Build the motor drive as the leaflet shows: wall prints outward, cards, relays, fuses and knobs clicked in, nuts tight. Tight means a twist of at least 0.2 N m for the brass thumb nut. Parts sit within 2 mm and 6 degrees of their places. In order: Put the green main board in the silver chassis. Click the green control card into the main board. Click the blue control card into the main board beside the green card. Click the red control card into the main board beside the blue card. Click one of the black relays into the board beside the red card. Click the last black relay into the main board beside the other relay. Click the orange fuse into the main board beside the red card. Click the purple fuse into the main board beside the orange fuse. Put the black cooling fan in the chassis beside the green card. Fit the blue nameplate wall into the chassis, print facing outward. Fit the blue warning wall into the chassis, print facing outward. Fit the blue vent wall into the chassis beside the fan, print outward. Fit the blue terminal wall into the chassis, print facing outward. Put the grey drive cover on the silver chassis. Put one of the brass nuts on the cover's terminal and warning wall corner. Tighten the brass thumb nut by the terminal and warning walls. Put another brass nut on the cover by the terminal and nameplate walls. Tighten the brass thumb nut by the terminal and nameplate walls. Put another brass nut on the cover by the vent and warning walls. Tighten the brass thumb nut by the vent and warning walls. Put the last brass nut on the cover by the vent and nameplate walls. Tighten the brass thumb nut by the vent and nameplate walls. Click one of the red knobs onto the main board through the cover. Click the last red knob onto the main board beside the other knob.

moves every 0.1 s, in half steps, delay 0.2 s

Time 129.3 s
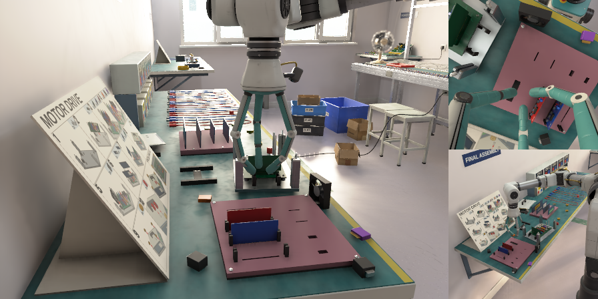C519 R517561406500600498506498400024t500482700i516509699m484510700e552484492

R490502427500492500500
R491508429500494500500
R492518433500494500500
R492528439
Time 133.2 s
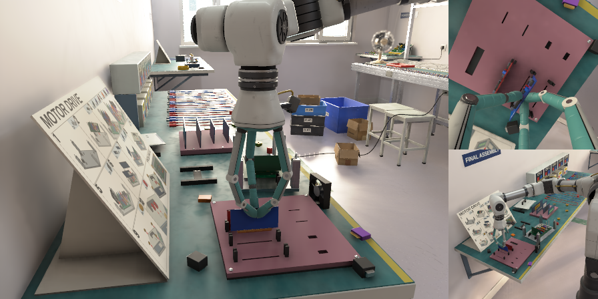C519 R514568382500600497515497401001t500492698i503505699m495505698e545489468

R511468553502504499500
R512476562
R513480565500504500500
R514480580502504499500
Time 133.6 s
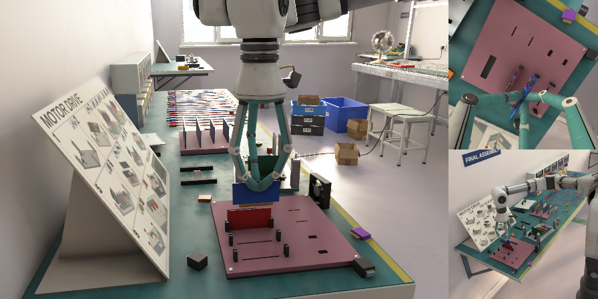C519 R515560389500600497514497401001t500492698i503505699m496505698e546486474

R518480596502506499500
R521476614502506499500e544478603
R523474626502508499500e553472608
R523474626
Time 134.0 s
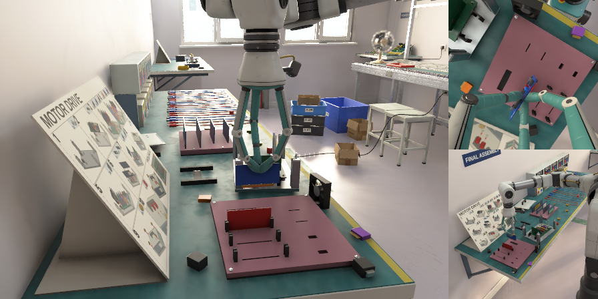C519 R517557402500600498511498401001t500492698i503505699m496505698e550484487

R523478620502506499500
R522482611502506499500i467475478
R521486609504506499500
R520494608504506499500
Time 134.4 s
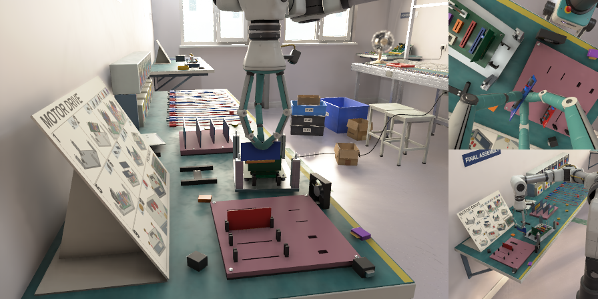C519 R520553424500600498507498400001t500492698i503505699m496505698e560479505

R520504608502506499500
R519522604503506501500
R516540596503506501500
R514560572
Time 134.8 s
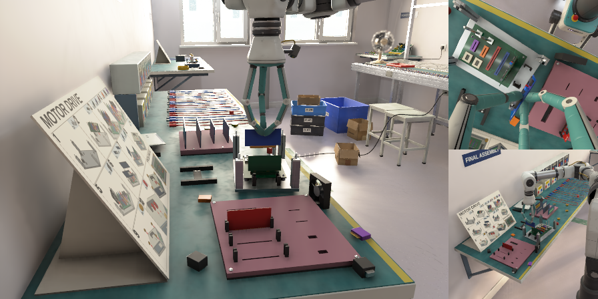C519 R523552444500600499503499400001t500491698i503505699m496505698e571476519

R509572548
R506568523
R503552509
R503528501
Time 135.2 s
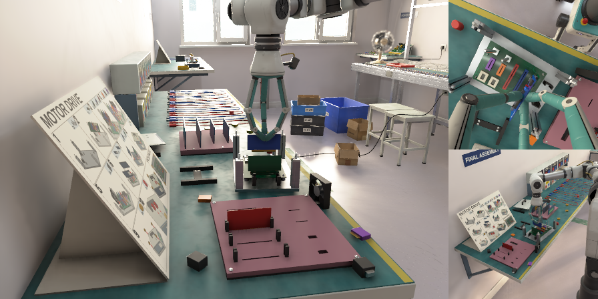C519 R526561458500600500501500400001t500491698i503505699m496505698e580477526

R503512497
hold
Ri468474478
hold
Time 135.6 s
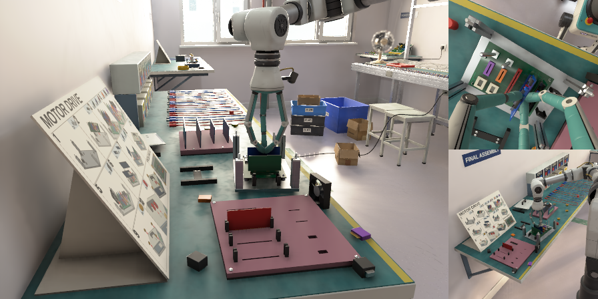C519 R526569459500600500501500400001t500491698i503505699m496505698e581478526

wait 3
R501496497
hold
hold
R502498499498500501500t500532485i464472475m537477477
R504502500499500503500t500533484i464471474m538476476
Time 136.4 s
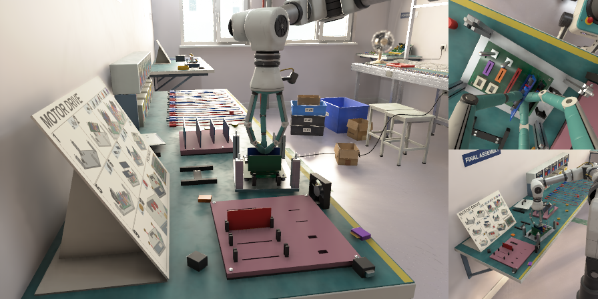C519 R526569459500600500501500400001t500491698i503504699m496504698e581478526

R504504500
R504506499
R504512499
R504518499
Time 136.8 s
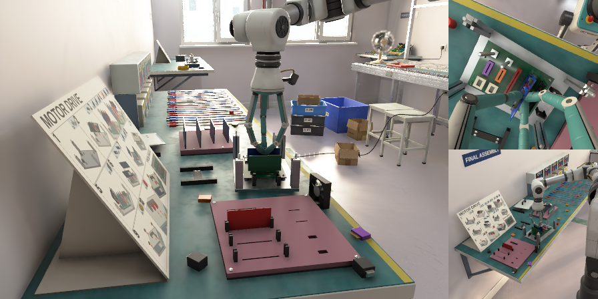C519 R526569459499600500501500400000t500491698i503504699m496504698e581478527

R504522499
R502526499
R500530500
R500536500t500534484i461475473
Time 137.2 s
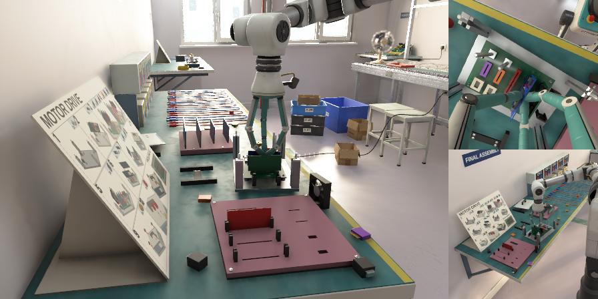C519 R526572459499600500501500400000t500491698i503504699m497504698e581479527

hold
hold
R503516501t500533485i461475474
R503506501
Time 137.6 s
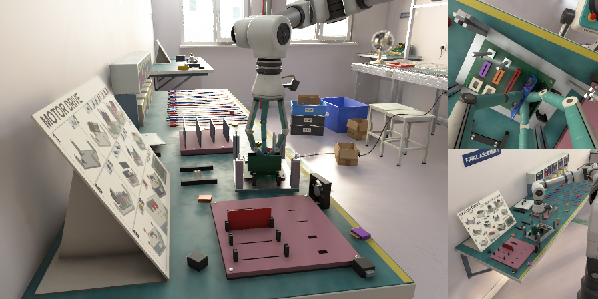C519 R526573459498600500501500400000t500492697i503505698m497505697e581480526

R503504501
R502504499
hold
hold
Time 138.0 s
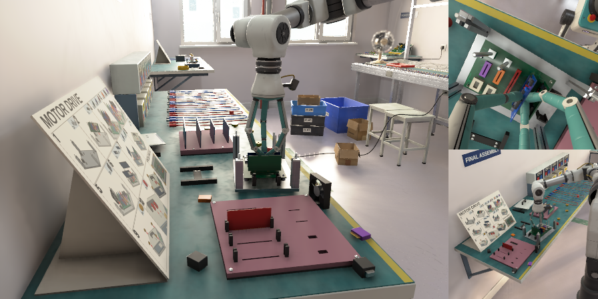C519 R526572459499600500501500400000t500492697i503505698m497505697e581480526

R502502499
R502500499
R502498499
R501496497
hold
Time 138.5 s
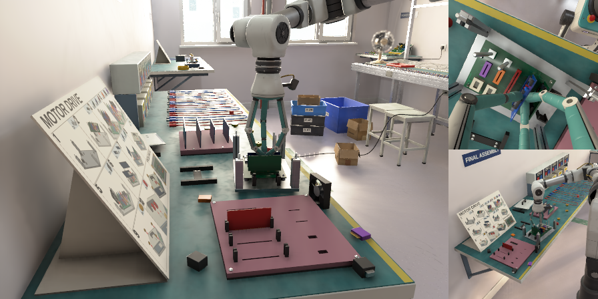C519 R526572459499600500501500400000t500492697i503505698m497505698e581480526

hold
hold
Rt500525489i470480482m529481483
Rt500509497i489493495m510493495
R504498499t500499500i501500500m499500500
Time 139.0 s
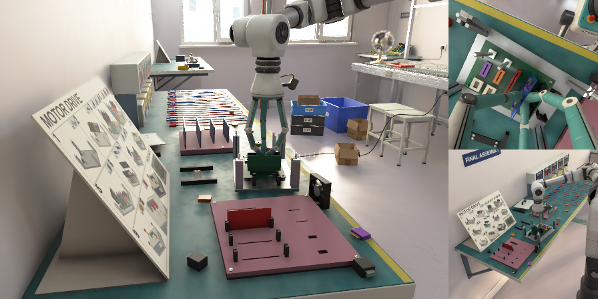C519 R526572459499600500501500400001t500492697i503505699m496505698e581479526

Rt500499500i501501500m499501500
Rt500499500i501500500m499500500
Rt500499500i501500500m499500500
Rt500497500i503501500m497501500
hold
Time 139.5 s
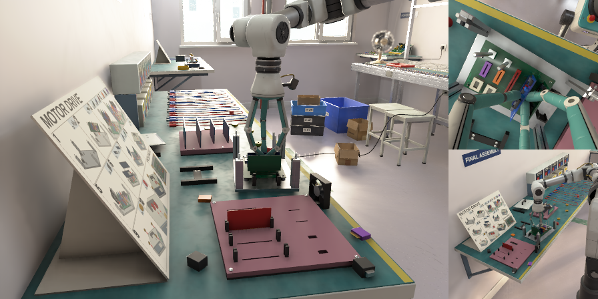C519 R526572459499600500501500400006t500489698i505507699m494507698e581479526

hold
Rt500499500i505502499m497501500
Rt500499501i505501500m496501501
Rt500498501i505501500m496501501
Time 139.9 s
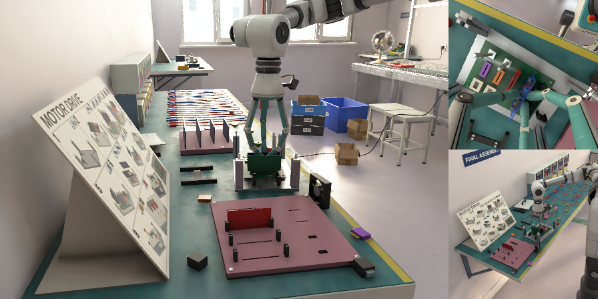C519 R526572459499600500501500400011t500486698i508508699m491508698e581479526

R502496499i503500501m497500501
Rt500499501
Rm498500500
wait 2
R503480497t500498500i502501500m498501500
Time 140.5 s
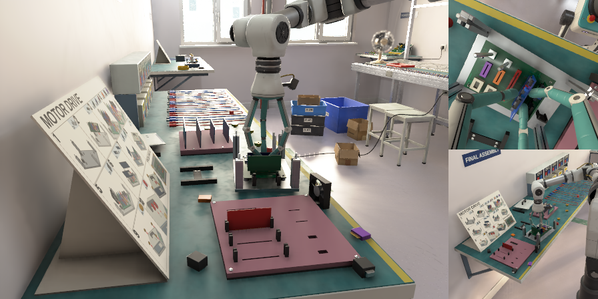C519 R526572459499600500501500400020t500484700i514509700m486508699e581479526

R503464497e505482507
R501456491t500498500
R501462487
R497476475
R496484465500498500500
